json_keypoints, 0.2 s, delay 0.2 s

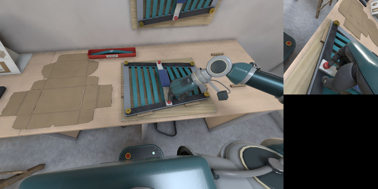R 341 -196 69, 0 0 -100, -1 100 0, 15, tips 15 25 124, 15 68 125, 6 43 74, -10 40 66, -22 39 59. Base. Head -6 60. Camera 118 -11 534, 49 -5 -87, -10 -100 0
{"arm": {"points": [340.7, -196.5, 188.7, 340.8, -214.1, 68.7, 340.6, -178.8, 68.7], "thumb": [15.4, 25.4, 124.3], "index": [14.8, 68.2, 125.2], "middle": [6.4, 43.3, 74.1], "ring": [-9.7, 40.1, 65.7], "little": [-21.5, 39.2, 59.2]}, "base": [0.0, 0.0, 0.000], "head": [-0.100, 1.051]}

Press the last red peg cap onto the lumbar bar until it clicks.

{"arm": {"points": [348.8, -205.1, 222.9, 347.1, -229.8, 102.9, 350.4, -180.0, 103.0], "thumb": [14.8, 13.6, 124.3], "index": [14.8, 79.9, 125.1], "middle": [6.2, 43.3, 73.5], "little": [-21.2, 39.0, 58.7]}}
